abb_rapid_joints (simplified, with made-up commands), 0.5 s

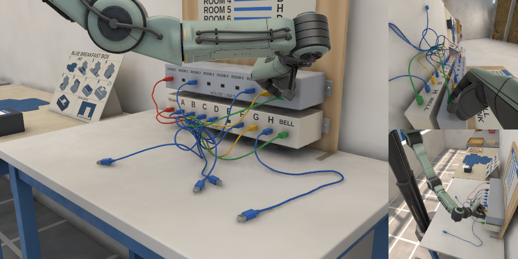R joints 65 43 48 64 -93 -147, 556 -505 177, 75 -18 -64, 33 93 13, 0, tips 18 43 148, 22 70 151, 8 54 77, -13 51 69. Torso joints 758. Base. Camera -422 -690 366, 88 38 -27, 39 -92 -2
MoveAbsJ [64.7,43.1,48.3,64.2,-93.0,-146.8], v10, fine, tool0;
g_MoveTo 0.0;
Set_thumb [17.9,43.3,148.2];
Set_index [21.7,69.6,151.2];
Set_middle [8.5,53.7,76.6];
Set_ring [-13.5,51.1,68.6];
Set_torso [757.5];
Set_base [0.0,0.0,0.0];

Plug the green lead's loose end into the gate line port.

MoveAbsJ [63.9,47.9,38.9,63.6,-91.9,-151.3], v80, fine, tool0;
Set_thumb [23.1,82.4,129.6];
Set_index [29.7,27.6,129.2];
Set_middle [8.4,53.6,76.0];
Set_ring [-13.5,51.3,67.4];
Set_base [0.2,0.0,0.0];
